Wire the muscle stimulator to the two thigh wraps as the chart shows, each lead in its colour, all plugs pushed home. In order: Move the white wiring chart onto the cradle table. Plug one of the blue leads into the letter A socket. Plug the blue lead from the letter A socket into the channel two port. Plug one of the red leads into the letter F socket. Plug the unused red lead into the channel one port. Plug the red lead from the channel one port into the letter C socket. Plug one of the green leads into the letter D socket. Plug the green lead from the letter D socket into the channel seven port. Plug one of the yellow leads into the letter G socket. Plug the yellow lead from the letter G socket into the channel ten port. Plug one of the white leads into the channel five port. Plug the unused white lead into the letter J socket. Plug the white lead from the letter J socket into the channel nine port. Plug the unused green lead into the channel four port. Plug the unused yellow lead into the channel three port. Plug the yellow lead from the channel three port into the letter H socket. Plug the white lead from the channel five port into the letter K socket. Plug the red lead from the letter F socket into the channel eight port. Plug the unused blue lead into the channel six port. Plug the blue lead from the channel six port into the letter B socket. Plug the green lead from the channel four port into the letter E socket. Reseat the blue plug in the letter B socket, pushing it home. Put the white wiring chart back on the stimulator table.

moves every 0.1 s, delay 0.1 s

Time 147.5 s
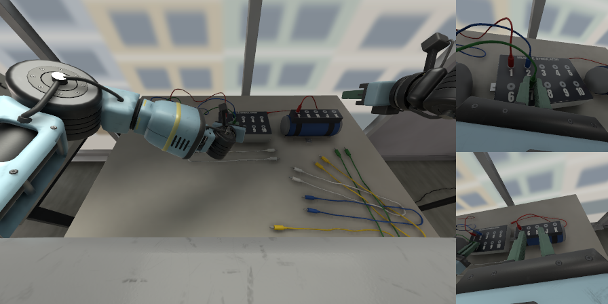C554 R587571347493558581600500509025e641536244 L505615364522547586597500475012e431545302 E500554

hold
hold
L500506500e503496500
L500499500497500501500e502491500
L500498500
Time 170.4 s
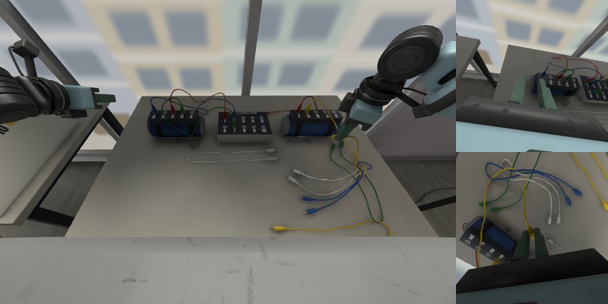C554 R579589324504600498452500412011e628541269 L410573346507559581600500492025e357537243 E500554

R479482518496468485500e465470530 Le500502500
R478486520499469484500e465469524
R477490522501469484500e464469520
R477494524502468484500e465477518
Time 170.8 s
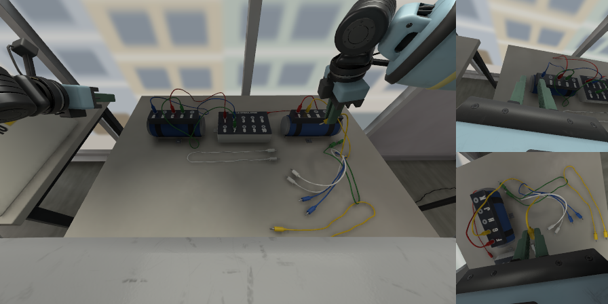C554 R569581332528596500499500400011e613529282 L410573346507559581600500492025e357537243 E500554

R476495525504467485500e472487514
R475499525506468486500e476494512
R474501526508468487500e480495509
R473504526509468488500e484497507
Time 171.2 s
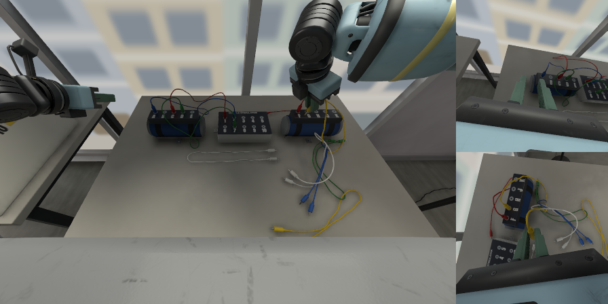C554 R559579343544587523547500412011e600522289 L411573346507559581600500492025e357537243 E500554

R472507525511468489500e489502506
R472511525512468490500e495511506
R473517523513468492500e501514504
R476524521514468493500
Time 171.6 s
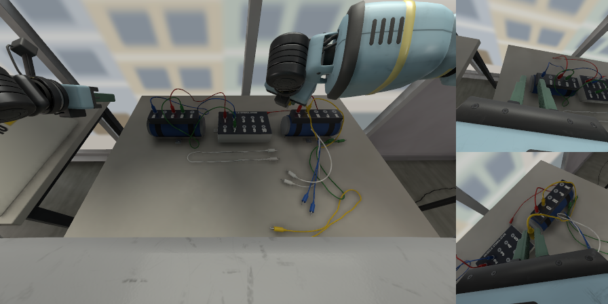C554 R547582354538573557583500444011e594524292 L411573346507559581600500492025e357537243 E500554

R480532516514469495500
R485540511513472498500
R491542506510479499500
R495539503506487500500
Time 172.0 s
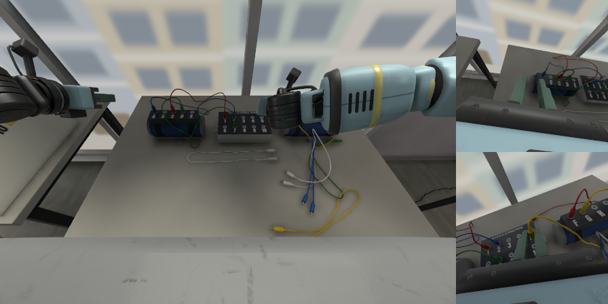C554 R537595361511556582599500487011e598533293 L411573346507559581600500492025e357537243 E500554

R498529501503494501500
R500518500
R501508500
hold
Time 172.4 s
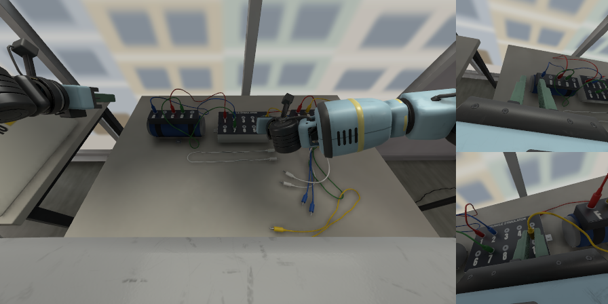C554 R536608362500551586600500499011e600542293 L410573346507559581600500492025e357537243 E500554

hold
hold
hold
hold
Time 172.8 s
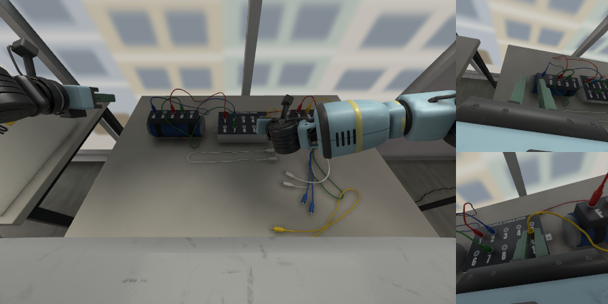C554 R536609362500551586600501499011e600543293 L410573346507559581600500492025e357537243 E500554

R500503501
R499506501
R499508501500500499500
R499508502
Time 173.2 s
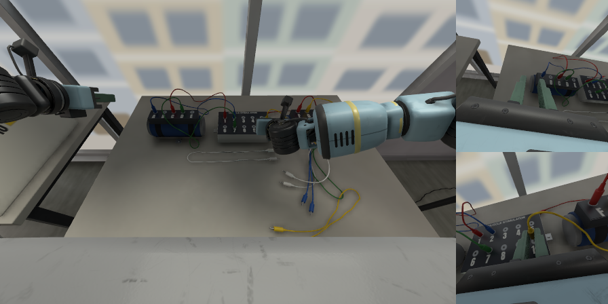C554 R536610362500551586600501499011e599544293 L410573346507559581600500492025e357537243 E500554

R499507502
R499505502
R499504501
R499504501
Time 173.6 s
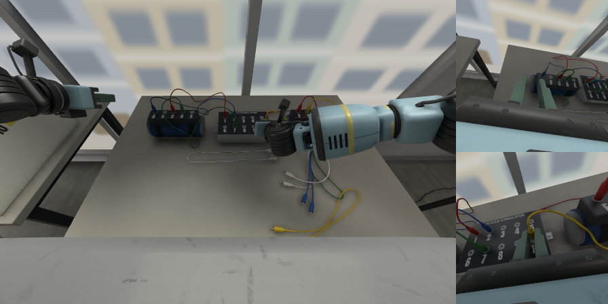C554 R535613363501551586600500499011e598546294 L410573346507559581600500492025e357537243 E500554

R500505501
R500506500
R500508500e499501501
R500511500
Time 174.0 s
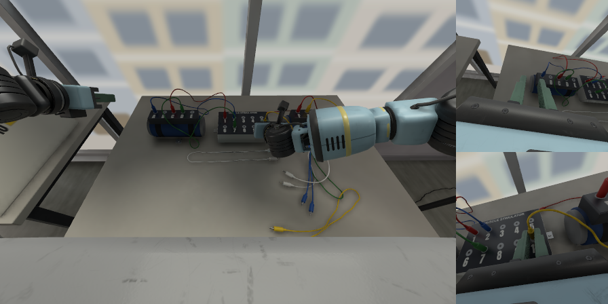C554 R535614363501551586600500499011e598547294 L410573346507559581600500492025e357537243 E500554

R500511500
R500514500
R500517501
R500517500
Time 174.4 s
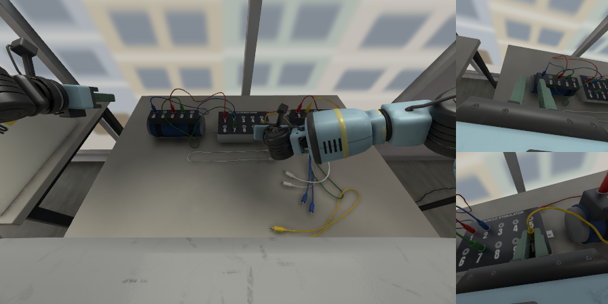C554 R535616363501549587600500499011e597548295 L410572346507559581600500492025e357537243 E500554

R500518500
hold
R500518500495499500500
hold
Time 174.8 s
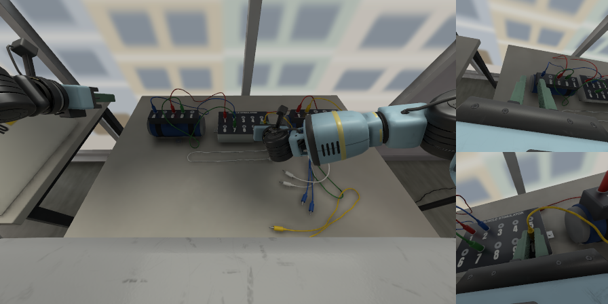C554 R535617364501547588600500498011e597549296 L410572346507559581600500492025e357537244 E500554

hold
R500508500
R500500500496500500500
R500498500
hold
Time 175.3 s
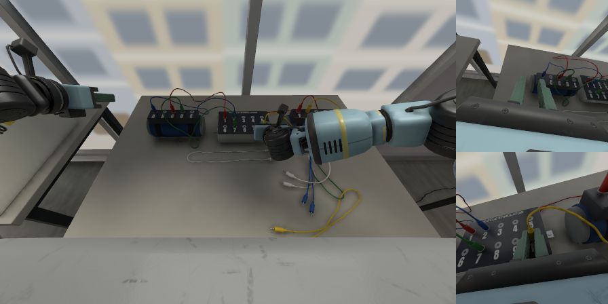C554 R535616363501550587600500499011e597548294 L410573345507559581600500492025e357537243 E500554

hold
hold
hold
R500498499501500500511
hold
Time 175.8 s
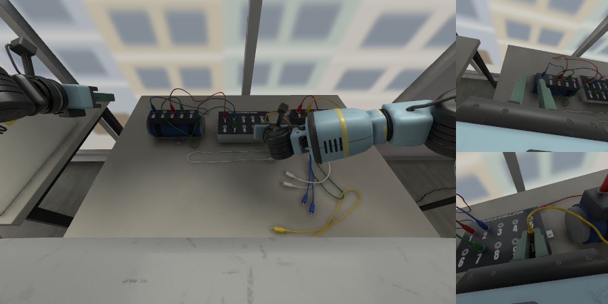C554 R535616363501550586600500499011e597548294 L410572345507559581600500492025e357537243 E500554

R500499499500500500500
hold
R501499496
R501495487499500500500
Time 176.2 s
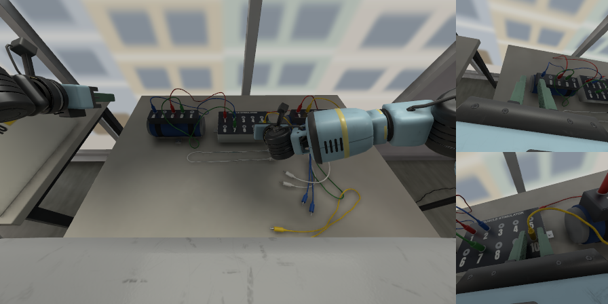C554 R535616363501550587600500499022e597547294 L410572346507559581600500492025e357537243 E500554

R504492475498502500500
R509489463496507500503e507488496
R514491462492515501500
R517497467487524502500
